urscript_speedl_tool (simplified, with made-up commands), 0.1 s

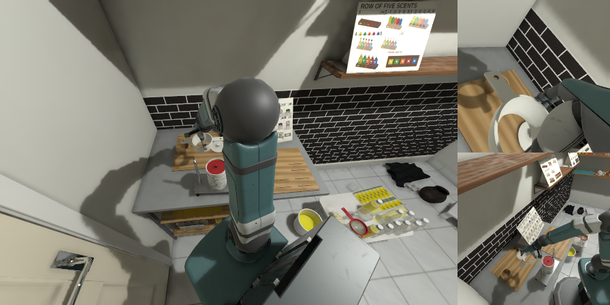R -139 549 571, 0 100 1, -38 -1 93, 96, tips 15 -13 122, 21 108 123, 4 106 125. Base. Head -39 49. Camera 1598, 0 75 66, 100 0 0

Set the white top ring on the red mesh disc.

speedl(in_tool([-0.011, -0.201, -0.087, -0.02, 0.03, 0.04]), a=5)
rq_move(14)
set_thumb([0.000, 0.000, 0.000])
set_index([0.000, 0.000, 0.000])
set_middle([0.000, 0.000, 0.000])
set_base([0.000, 0.000, 0.00])
set_head([0.00, 0.00])
